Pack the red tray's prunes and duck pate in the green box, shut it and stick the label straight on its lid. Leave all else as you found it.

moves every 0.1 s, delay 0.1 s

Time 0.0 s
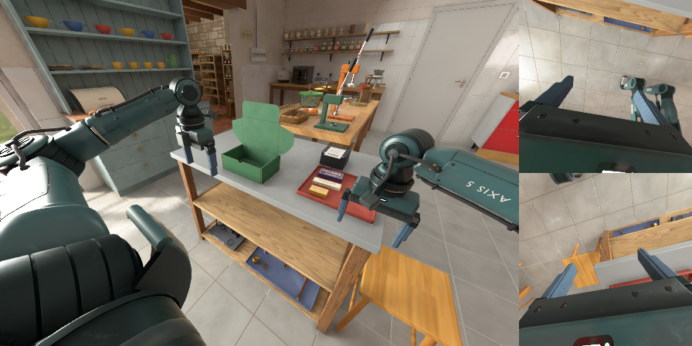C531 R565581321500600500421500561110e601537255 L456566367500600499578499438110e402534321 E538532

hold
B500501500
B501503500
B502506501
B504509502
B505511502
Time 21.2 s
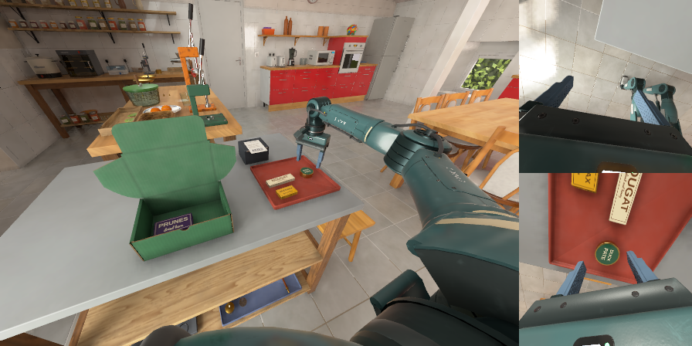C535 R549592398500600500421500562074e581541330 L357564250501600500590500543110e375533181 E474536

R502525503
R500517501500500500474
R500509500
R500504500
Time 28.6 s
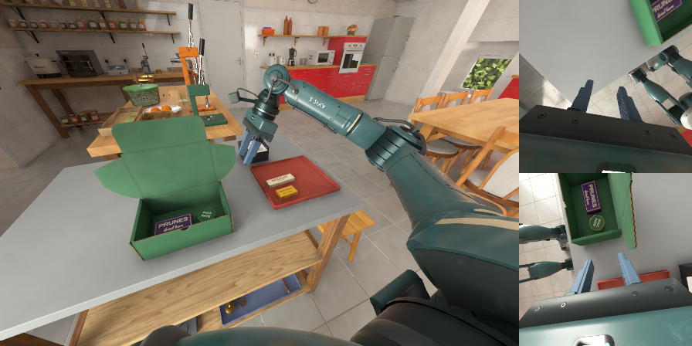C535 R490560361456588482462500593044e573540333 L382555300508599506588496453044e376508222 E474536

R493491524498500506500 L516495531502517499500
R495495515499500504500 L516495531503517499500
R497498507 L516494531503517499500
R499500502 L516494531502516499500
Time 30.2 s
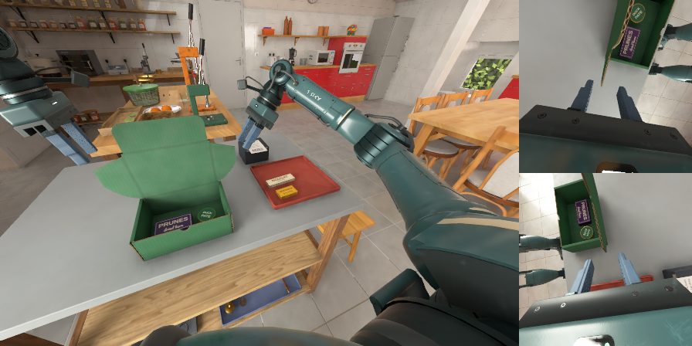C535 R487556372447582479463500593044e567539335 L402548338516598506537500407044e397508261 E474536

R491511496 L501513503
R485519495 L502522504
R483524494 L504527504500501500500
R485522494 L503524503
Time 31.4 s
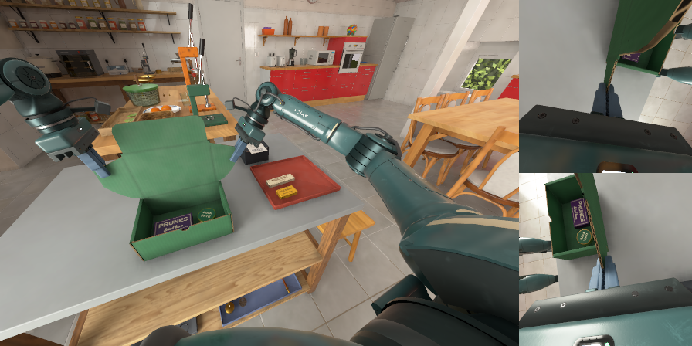C535 R479568369447582479462500593002e564545335 L404562340516598506536500407002e395514261 E474536

hold
R500500499500502500500 L501500499500497500500
R501500497500506500500 L501500498500494500500
R501500494500511500500 L502500496500490500500
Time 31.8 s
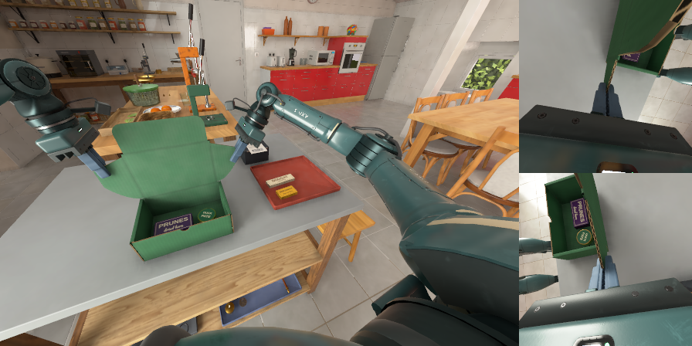C535 R479568368447582479464500593002e565545335 L404562339516598507538500408002e395513261 E474536

R502500492500514500500 L503500495500485500500
R501500491500516500500 L504500494500483500500
R501500490499517500500 L505500494500482500500
R500500490499517500500 L505500494500482500500e496493491
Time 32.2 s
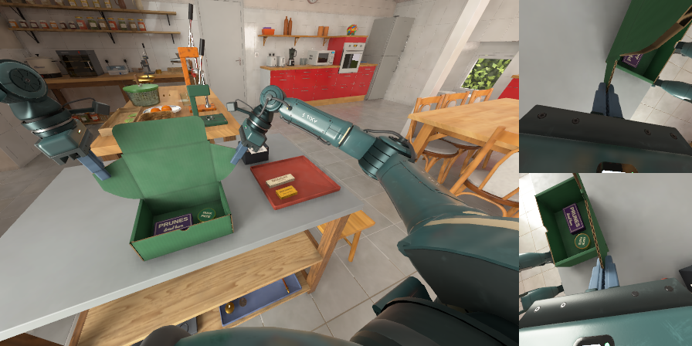C535 R479568365443582491483500599002e572546333 L405562337514598510556500417002e392512257 E474536

R499500490500518500500 L506500494500482500500e498491492
R499500490500518500500e512495496 L506500495500482500500e499491493
R498499490500517500500 L506500496499482500500
R497499490500517500500 L507500496499482500500
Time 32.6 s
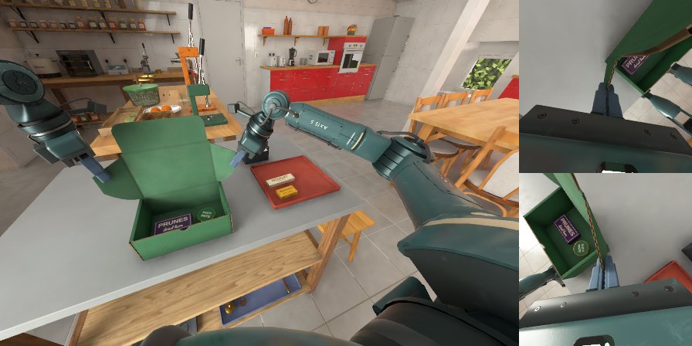C535 R480568361443582507511500599002e578544331 L407562335511598514576501435002e390508253 E474536

R496499491500518500500 L507500496500483500500
R496499491500517500500 L507500496500483500500
R496499491500517500500 L508500497500482500500
R495500491500517501500 L509500497500482500500e504490497
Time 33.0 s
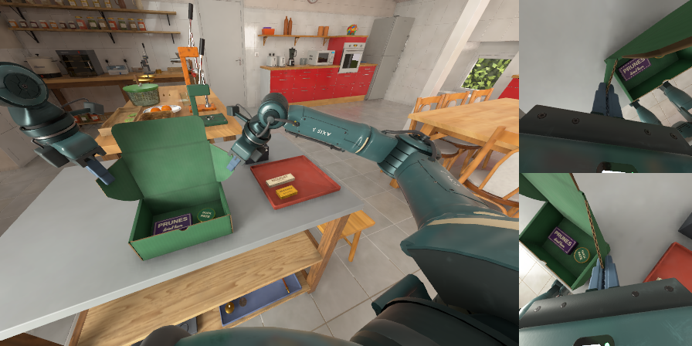C535 R479568357447582522537500593002e579543331 L410562333507598516591500458002e390506251 E474536

R494500491501518501500 L509500497501483500500e504489497
R493500490502518501500 L509500497502483500500e503491497
R493501491502517501500 L509501497502483500500e504492498
R493501491502516501500 L509501498502483500500e505491498
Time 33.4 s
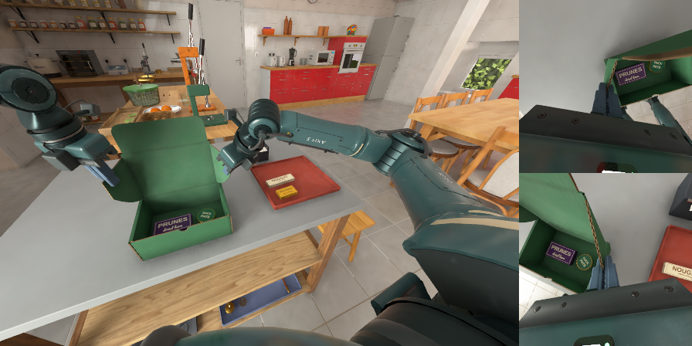C535 R477568353454581537562499579002e575542332 L413563331502598519599501485002e391502249 E474536

R493501492502517502500 L509501498503483500500
R492501492503517502500 L510501498504483500500
R492502492503516503500 L510502498504483500500
R492503492504516503500 L510502498505484500500
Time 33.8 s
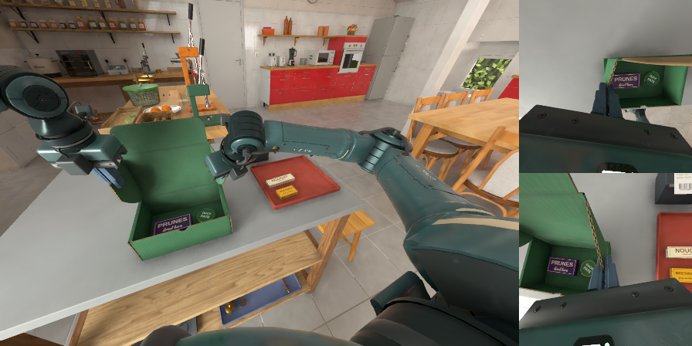C535 R474569349464578551580498559002e567542335 L417563330495597523599502512002e393498248 E474536

R492504492505515504500 L510503497507485500500
R493505492506514505500e477501502 L510504497508485500500
R493506491508513506500 L510505496509486501500
R494507491510511507500e479501501 L509507495511489502500e499497495
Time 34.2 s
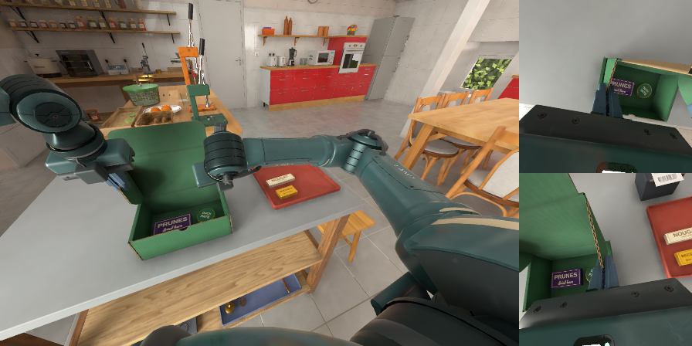C535 R472571346474571565593500538002e556543336 L421565329488594531593500536002e395494247 E474536

R495509491511509507500e482498500 L508509493513491503500e493503495
R497510492513505507500e486496500 L507510492515494503500e492505495
R499512492515502507500e489495500 L506512492515498505500e494504496
R502512493515498505500e493493500 L504512491514502507500e492508498
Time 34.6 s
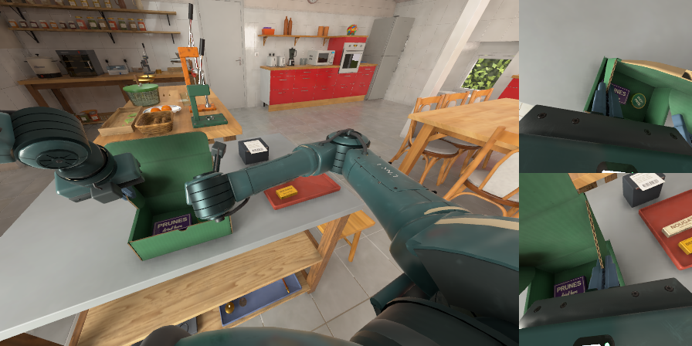C535 R470575343478556580597505524002e548543336 L424568326478586547587495550002e394493245 E474536

R503512495514494503500e496489500 L502512491512506508500e488514498
R503510496513492501500e492470500 L500511493509508508500e490514499
R503508498510491499500e483453497 L500508495506508508524e490514498
R503505499506493499500e485460495 L501503495502506505500
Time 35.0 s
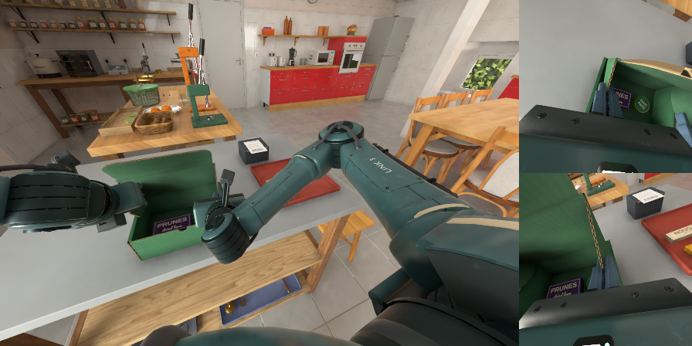C535 R472579341470536588595504530002e545536336 L425573322473572564590495544002e390498243 E474536

R502503499503496499500e491480496 L501498494499504502500
L504491489495502499500
R500501501500500500500 L505486485492501497500
L504485485492501498500
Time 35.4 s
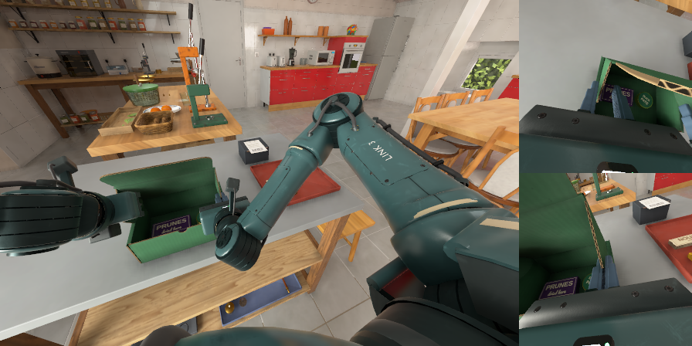C535 R473580341465531589593501537002e540525335 L426572318475571565593498538026e388499241 E474536

L500487488492503499500
L493489492493507501500
L486489495494511503500
L482489496494513504500
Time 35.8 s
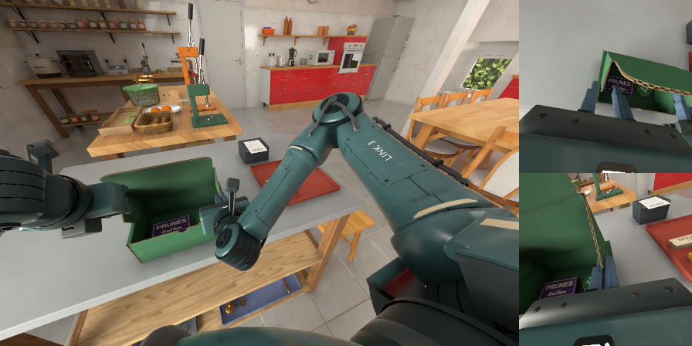C535 R473580341465531589593501536002e540525335 L426566313479579558595501532026e386495233 E474536

L481487497494514504500
L482486500494514504500e488511483
L483485503494514504500e490511488
L485486506493514505500
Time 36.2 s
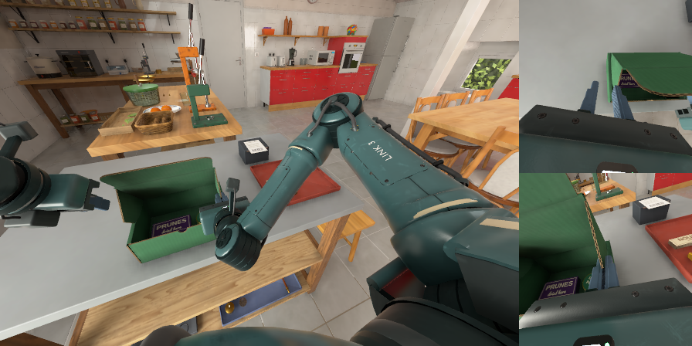C535 R473581341465531589593501536002e540525335 L418561312487583554599508512026e381498223 E474536

L488485510493515505500
L491485515493515505500
L493486517494514504540
L497487518494514504500
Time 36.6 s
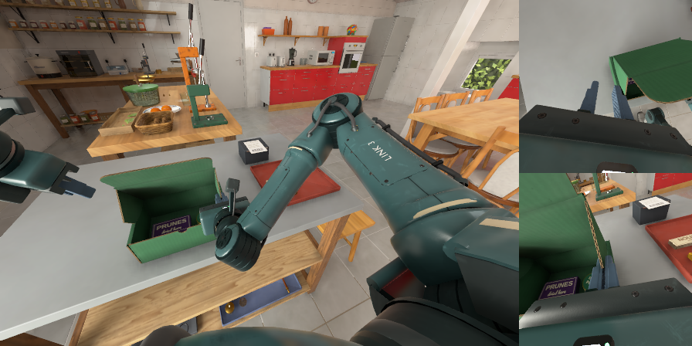C535 R473581341465531589593501536002e540525335 L412554316492587548598515489026e381499224 E474536

L501487519494515505500
L505488519494515505500
L509489517494515504500
L513491515494514504500e515493523
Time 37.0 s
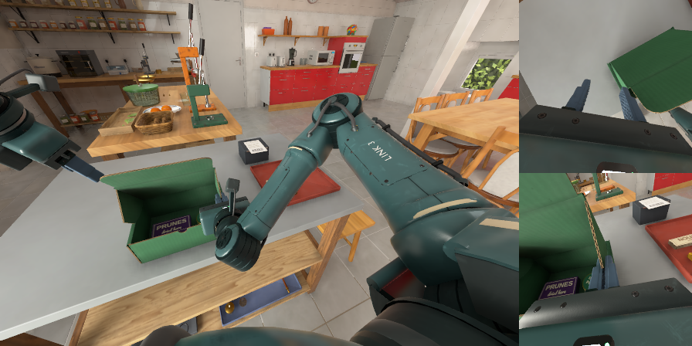C535 R473581341465531589593501536002e540525335 L412548324497591541592519466058e385498233 E474536

L517492514494514504500
L520494512494515504500
L521496510494515504500
L522497508494514504500
